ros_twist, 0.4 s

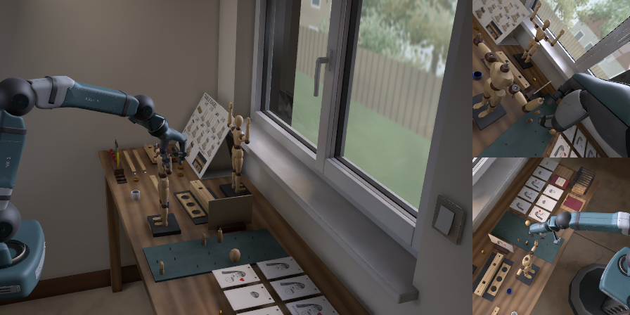R 556 229 307, 1 1 -100, 92 38 1, 15, tips 15 25 124, 15 68 126, 7 43 69. Base. Camera 380 -1376 1004, 21 90 -39, 98 -21 4

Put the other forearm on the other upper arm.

twist: {linear: {x: 0.078, y: -0.139, z: -0.170}, angular: {x: 0.05, y: 0.01, z: -0.35}}
gripper: {position: 0.014}
thumb: {thumb_x: 0.000, thumb_y: 0.000, thumb_z: 0.000}
index: {index_x: 0.000, index_y: 0.000, index_z: 0.000}
middle: {middle_x: 0.000, middle_y: -0.002, middle_z: 0.006}
cmd_vel: {linear: {x: 0.000, y: 0.000}, angular: {z: 0.000}}
